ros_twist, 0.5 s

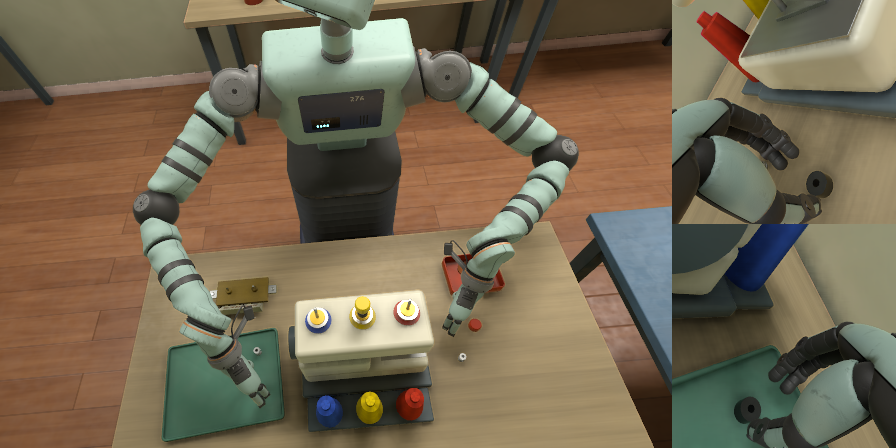R 643 -234 46, 0 0 -100, 87 50 0, 31, tips 13 17 105, 20 61 105, 6 61 105. L 535 209 40, 0 0 -100, -86 50 0, 32, tips 13 -17 105, 20 -61 106, 6 -61 105. Base. Camera 817 -31 903, -55 -1 -83, 7 100 -6

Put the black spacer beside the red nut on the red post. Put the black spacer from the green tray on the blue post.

right_twist: {linear: {x: -0.002, y: 0.000, z: -0.051}, angular: {x: 0.00, y: 0.00, z: 0.00}}
right_gripper: {position: 0.031}
right_thumb: {thumb_x: 0.000, thumb_y: 0.000, thumb_z: 0.000}
right_index: {index_x: 0.000, index_y: 0.000, index_z: 0.000}
right_middle: {middle_x: 0.000, middle_y: 0.000, middle_z: 0.000}
left_twist: {linear: {x: 0.000, y: 0.000, z: -0.051}, angular: {x: 0.00, y: 0.00, z: 0.00}}
left_gripper: {position: 0.032}
left_thumb: {thumb_x: 0.000, thumb_y: 0.000, thumb_z: 0.000}
left_index: {index_x: 0.000, index_y: 0.000, index_z: 0.000}
left_middle: {middle_x: 0.000, middle_y: 0.000, middle_z: 0.000}
cmd_vel: {linear: {x: 0.000, y: 0.000}, angular: {z: 0.000}}
